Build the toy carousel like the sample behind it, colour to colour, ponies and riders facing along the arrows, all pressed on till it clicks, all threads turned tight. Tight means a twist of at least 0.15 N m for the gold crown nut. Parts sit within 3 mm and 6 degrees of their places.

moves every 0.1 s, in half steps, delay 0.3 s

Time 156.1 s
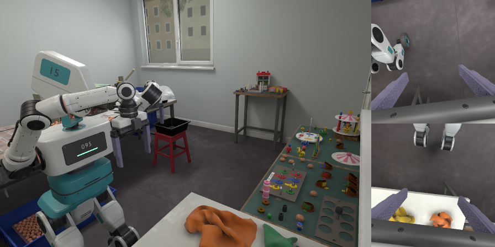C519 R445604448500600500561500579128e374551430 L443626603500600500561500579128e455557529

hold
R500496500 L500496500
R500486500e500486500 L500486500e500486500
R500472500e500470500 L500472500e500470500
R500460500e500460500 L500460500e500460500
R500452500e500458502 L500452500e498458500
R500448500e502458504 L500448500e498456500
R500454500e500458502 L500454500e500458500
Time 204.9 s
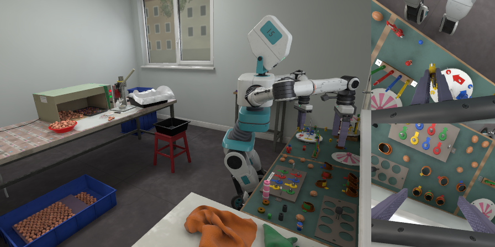C519 R674615498500600500537500593128e600551486 L689644613500600500497500600015e710567684

L559546507502552499500
L538558502500532497500
L517552500499516498500
L504534499
L502514499
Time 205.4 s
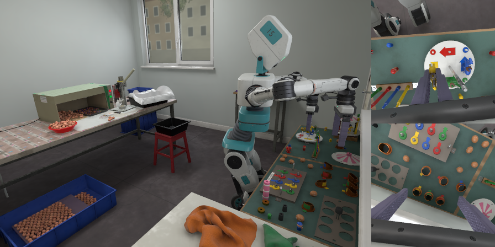C519 R674616498500600500537500593128e600550486 L705651619499600501555500583015e708571693

hold
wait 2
L497502500500502500500
L497506500
L497514500
L500516500
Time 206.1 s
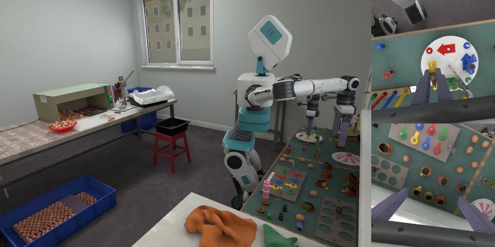C519 R674616498500600500537500593128e600550486 L707657618500600500559500581015e708575692

L500512500
hold
hold
hold
L500510500
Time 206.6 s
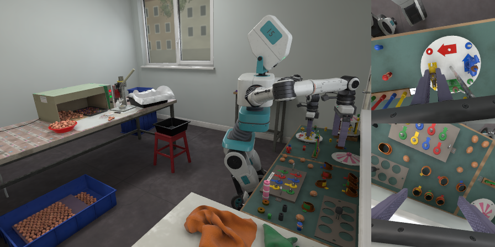C519 R674616498500600500537500593128e600550486 L707660618500600500559500580015e708576692

L500518500
L500522500
L501526502
L501526502
hold
L501516502
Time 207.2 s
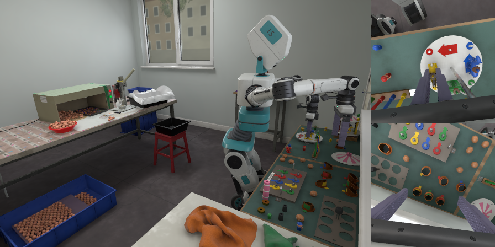C519 R674615498500600500537500593128e600550486 L707661618500600500559500580015e708577692

L501506502
L501498502
L500492500
L500492500
L500494500502500499500
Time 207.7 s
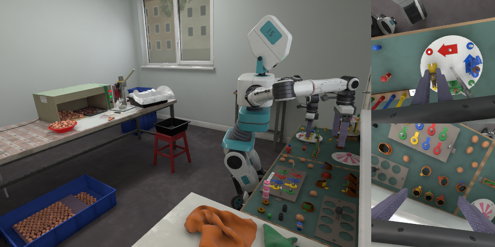C519 R674616498500600500537500593128e600551486 L707662618500600499559500580015e708577692

hold
hold
L500504500500500500517
L500506500
Le500494497
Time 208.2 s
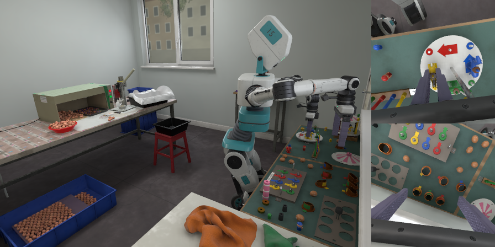C519 R674615498500600500537500593128e600550486 L707661618500600500559500581015e708577692

hold
L500498500
L500494500
L500478500
L498460501
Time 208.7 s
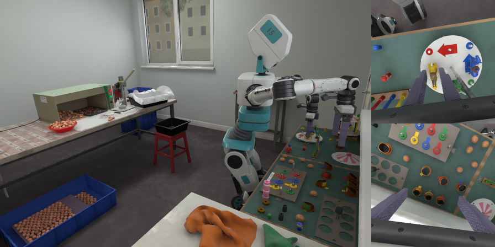C519 R674615498500600500537500593128e600550486 L707661618500600500559500581032e708576692

L495438496500496500500
L485426489500488500500
L458448469500470500500
L434480449501452502500
L423502440501444502500e512494425
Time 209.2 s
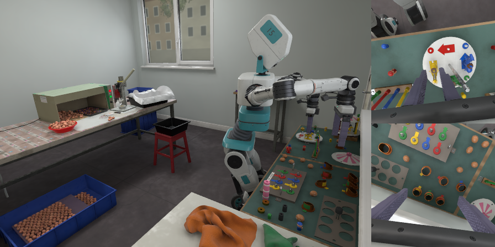C519 R674616498500600500537500593128e600550486 L706650618500600500557500582032e708572692

L419514438500440500500
L419518438500440500500
L419516435500440500500
L417518436498438501500
L419518438498440501500
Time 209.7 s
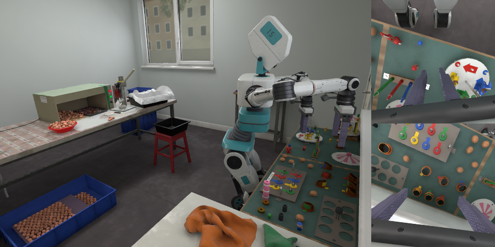C519 R674616498500600500537500593128e600551486 L687648604501600500514499599032e710569676

L424516441497444500500
L433516447497448500500
L449514460498460501500
L466512473498474501500
L483508487498486501500
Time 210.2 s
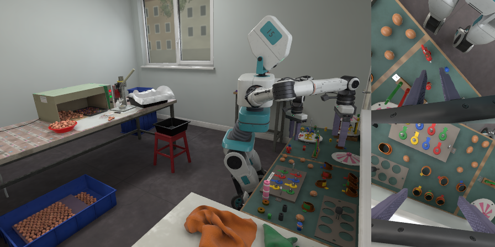C519 R674616498500600500537500593128e600551486 L665652588501600500460500592032e707573650

L495502496
L500500500500500500500
hold
L500502500500500500500
L502516499500496500500
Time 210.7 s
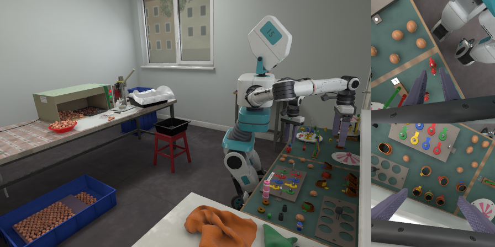C519 R674616498500600500537500593128e600551486 L658654583500600500445500584032e704575641

L502532499500492500500
L500546500500494500500
L500552500500496500500
L500546500
L500536500
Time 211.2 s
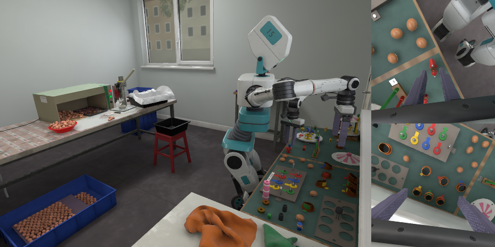C519 R674616498500600500537500593128e600551486 L659659583500600500442500582032e704577641

L500520500
hold
hold
hold
L500500500500500500468
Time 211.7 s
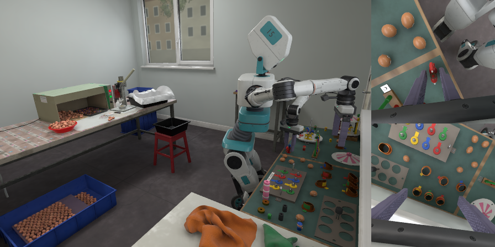C519 R674616498500600500537500593128e600551486 L659668583500600500441500581032e703583640

hold
hold
hold
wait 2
L500488500
L500468500
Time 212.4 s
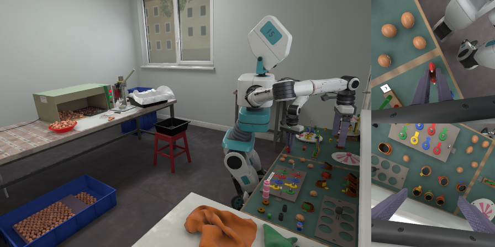C519 R674616498500600500537500593128e600551486 L659668583500600500441500581015e703583640

L503440505
L508414511
L524408527500496500500
L542422551501490502500
L558448571501488502500
L569476583502486499500
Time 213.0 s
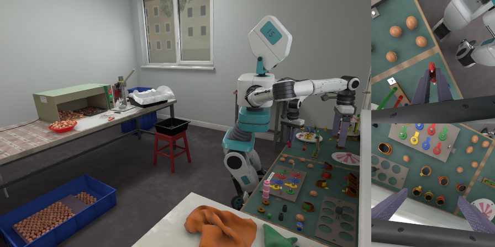C519 R674616498500600500537500593128e600551486 L659656584500600500441500581015e704576643

L571494589502486499500
L572500591503486500500
L574500590503486500500
L574500590502486499500e483494613
L571504589502486499500e474494612
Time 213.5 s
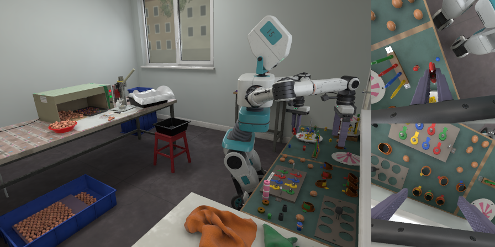C519 R674616498500600500537500593128e600551486 L675644602500600499433501574015e710569669

L569510586500486500500
L561524575500486500500
L550542560502490499500
L536552540502494499500
L520550520502496499500
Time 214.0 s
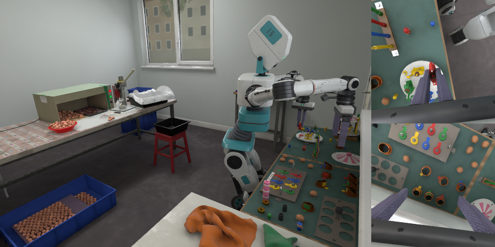C519 R674616498500600500537500593128e600551486 L696645626500600499423500564015e705570701

L507536507
L500516503
L500502500
hold
hold
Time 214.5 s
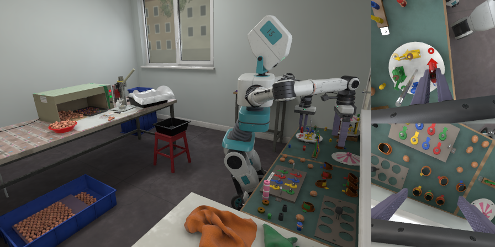C519 R674616498500600500537500593128e600551486 L704657636500600500420500560015e702575710

L499504498
L499508498
L500512500
L500516500
L500512500
hold
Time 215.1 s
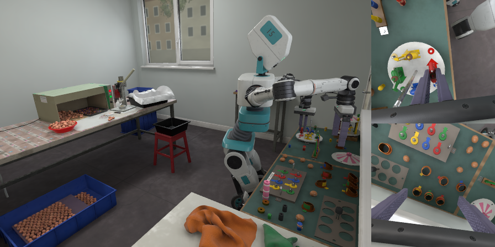C519 R674616498500600500537500593128e600550486 L704658636500600500420500560015e702576709

hold
L500510500
L500518500
L500522500
L500526500
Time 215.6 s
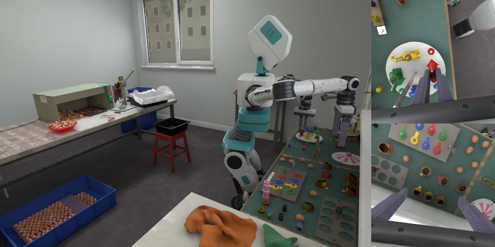C519 R674616498500600500537500593128e600550486 L704660636500600500420500560015e702577709

L500528500
L500526500
L500516500
L500506500
L500500500
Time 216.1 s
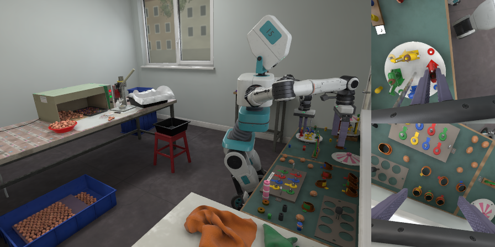C519 R673615498500600500537500593128e600550486 L704662636500600500420500560015e702578709

L500494500
L500492500e502486499
Le500492500
hold
hold
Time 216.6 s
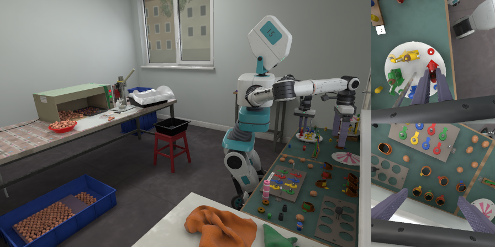C519 R674616498500600500537500593128e600551486 L704661636500600500420500560015e702578709

hold
hold
L500502500500500500516
L500504500
L500504500
hold
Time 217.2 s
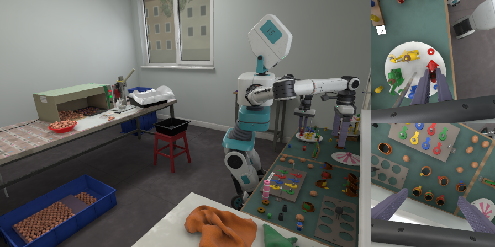C519 R674616498500600500537500593128e600550486 L704661636500600500420500560015e702577709

L500498500
L500492500
L501478502499498498500
L503462505500490500500
L510450517500468500500
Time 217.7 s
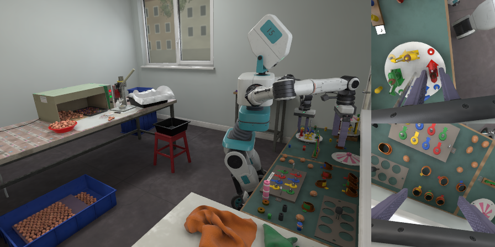C519 R674616498500600500537500593128e600550486 L704661636500600500420500560031e702577709

L515448528500444500500
L518466539500428500500
L521488544500420500500
L521500544500418500500
L521504544500418500500e478496531
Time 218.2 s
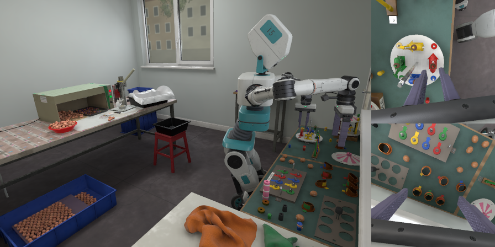C519 R674616498500600500537500593128e600550486 L706651639500600500408500539031e699573714

L523504543500416500500
L523504543500416500500
L523504545501418502500
L523504545500418500500
L521504544502418499500
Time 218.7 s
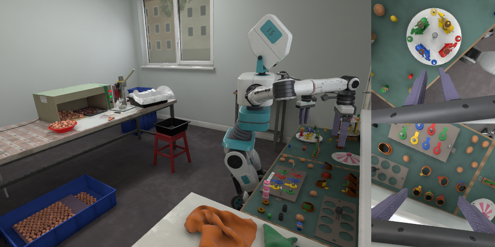C519 R674616498500600500537500593128e600550486 L712650651500600499407500463031e692573723

L521504544502418499500
L521504544500418500500
L523504543500418500500e481494518
L523504543500418500500
L523502543502418499500
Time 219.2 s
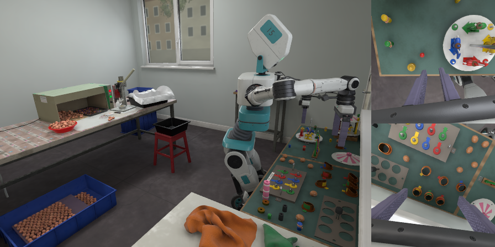C519 R674616498500600500537500593128e600550486 L718651663500600500460500408031e686574730

L521504544500418500500
L523504543500416500500
L525504541501416502500
L530504538501418502500
L535502532502418499500
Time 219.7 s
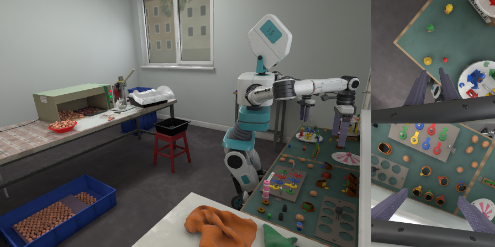C519 R674616498500600500537500593128e600550486 L725652675500600499536499407031e680574735

L540502525502418499500
L550504518502418499500e521496485
L557504511500418500500e529496479
L561504506500422500500e535498473
L560504501502428499500
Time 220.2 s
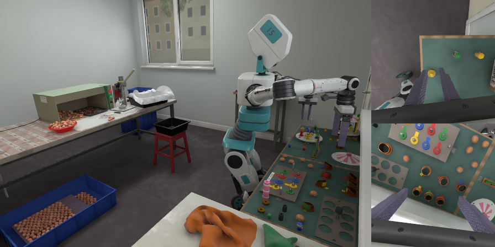C519 R674616498500600500537500593128e600550486 L734652684500600500592500460031e680574735

L549504499502444499500
L532506499502464499500
L514504500499482498500
L504502499499494498500
R500500500
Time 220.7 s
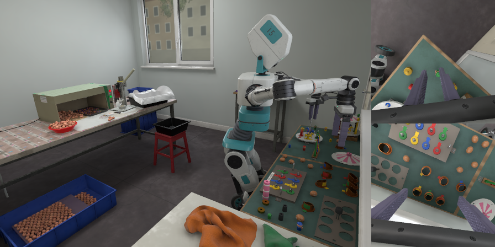C519 R674616498500600500537500593128e600550486 L749654686499600500596501527031e688574728

L500500500
L499502498
L503516490
L506536478500502500500
L510554473
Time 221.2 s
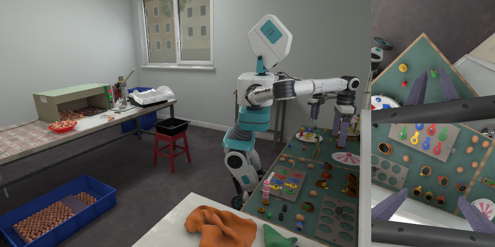C519 R674616498500600500537500593128e600550486 L751654686500600500594500535031e689574727

L510566476
L507560485
L503546493
L500524500
hold
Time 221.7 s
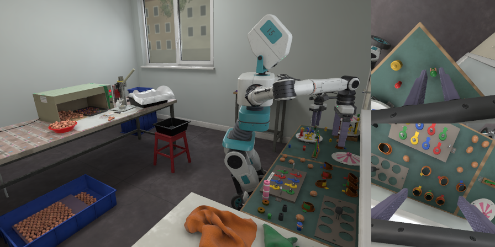C519 R674616498500600500537500593128e600550486 L753667680500600500594501534031e693578722

hold
L500500500
L500500500500500500469
hold
hold
hold
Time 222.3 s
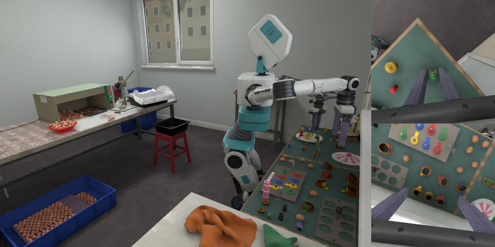C519 R674616498500600500537500593128e600550486 L753672680500600500594500534031e694581720

L500496500
L500482500
L500462500
L499436496500502500500
L493418487501506502500
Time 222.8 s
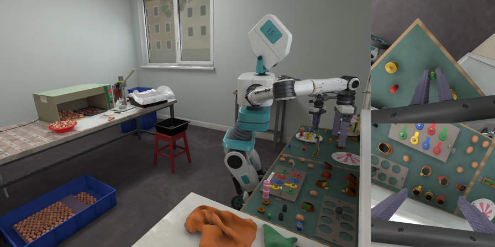C519 R674616498500600500537500593128e600550486 L753671680500600500594500534017e694580721

L484416467501516502500
L476428446500526500500e508472494
L466452426500534500500
L458474414501540502500
L456492408501544502500
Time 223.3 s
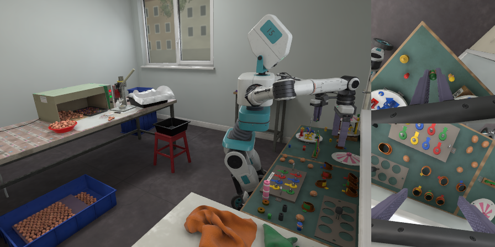C519 R674615498500600500537500593128e600550486 L750652675500600500596500526017e693575723

L457498405498546501500
L454500405498546501500
L455500407498544501500
L456502408500542500500e532498448
L458504410500542500500e530496442
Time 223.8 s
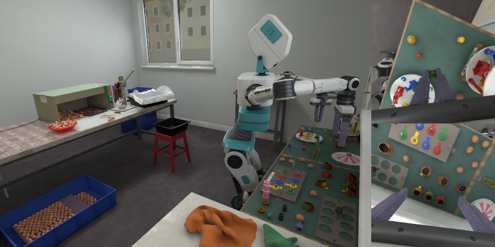C519 R674616498500600500537500593128e600550486 L739647651500600500599500487017e698572715

L461508415498540501500e526500444
L465514424498536501500e520506446
L476522449498524501500e514512461
L486524470500514500500e509510474
L493516487
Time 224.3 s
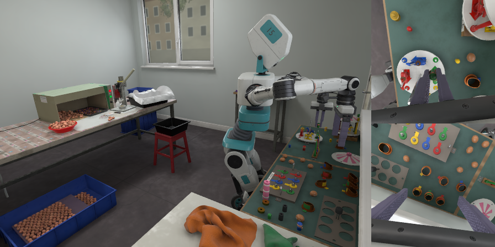C519 R674616498500600500537500593128e600550486 L727648627500600500586500449017e706572700

hold
hold
hold
L501504502
L503506500
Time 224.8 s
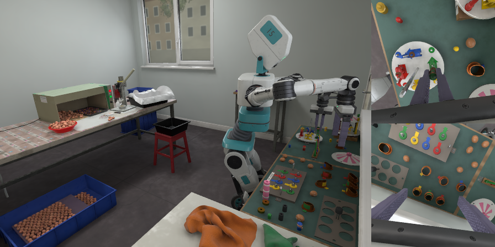C519 R674615498500600500537500593128e600550486 L724652621500600501581500441017e708574693

L503512500
L501516502
L500512500
L500504500
hold
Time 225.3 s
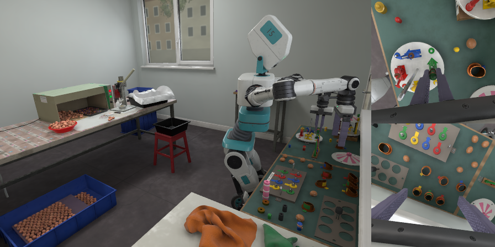C519 R674616498500600500537500593128e600550486 L724654621500600501581501442017e708575693

hold
L500508500
L500516500
L500520500
L500526500
L498528501498500501500
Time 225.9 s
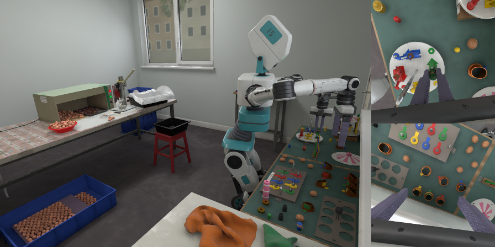C519 R674615498500600500537500593128e600550486 L724655621500600500581500442017e708576693

L495524503
L495514503
L495504503
L495498503
L495492503
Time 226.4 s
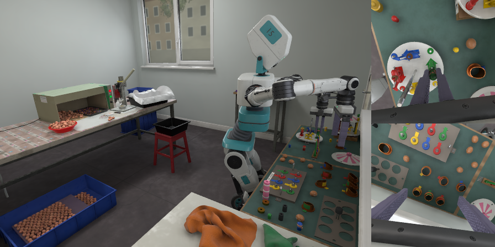C519 R674616498500600500537500593128e600550486 L725656621501600499581498442017e708576694

L497490502
L498494501
hold
hold
L498504501501500502514
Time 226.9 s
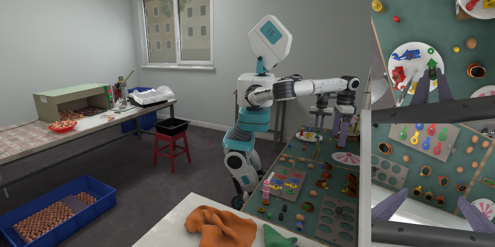C519 R674615498500600500537500593128e600550486 L724655621501600499581499442017e708576694

L498506501
L498506501
L498502501
L500498500
L502492499
L502476499
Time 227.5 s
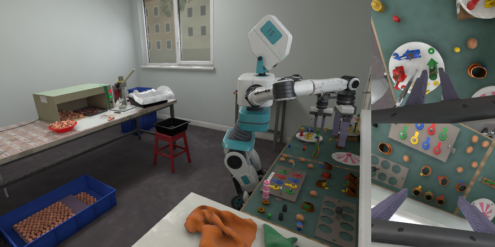C519 R674615498500600500537500593128e600550486 L724656621500600499581499442031e708576694

L500456500
L500430500
L500406500
L498394501
L496394498501506502500e498448494
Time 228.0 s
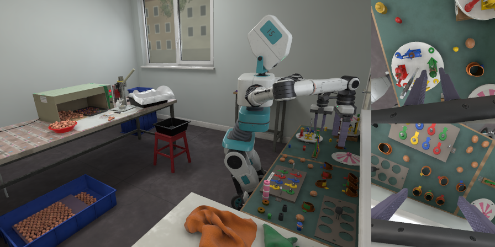C519 R674616498500600500537500593128e600550486 L724650621500600499581500442031e708574694

L487408485501528502500
L473432470502552499500
L463476462502572499500
L458514459500582500500
L459538456500584500500
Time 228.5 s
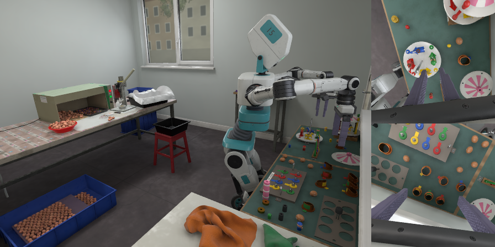C519 R674615498500600500537500593128e600549486 L723624620500600499576500434031e707562694

L459546456500584500500
L459546456500584500500
L457546457500586503500
L456546455500586503500
L457546454498584501500e503518453
